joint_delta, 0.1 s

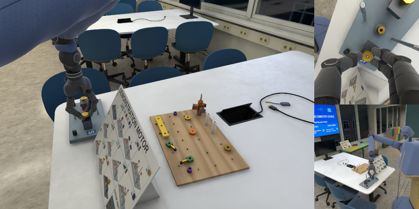R joints 114 21 -124 123 -58 6 -161, 604 -43 100, 1 1 -100, 98 -21 0, 19, tips 0 -21 176, 15 20 178, -15 20 178. Torso joints 620. Base. Camera 123 -710 650, 71 43 -56, 51 -86 -1

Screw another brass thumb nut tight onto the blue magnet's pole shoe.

R500500500500500500501483t500526487i500480492m500481492 B500500500
